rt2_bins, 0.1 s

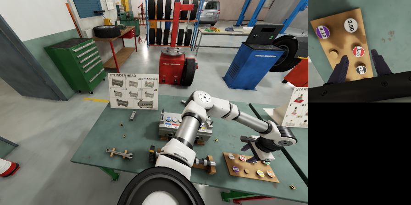R 533 -474 862, 0 1 -100, 100 0 0, 50. Base. Camera 251 12 1478, 71 10 -69, 14 -99 0

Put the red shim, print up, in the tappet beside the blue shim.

0 128 128 127 128 128 122 138 128 128 128
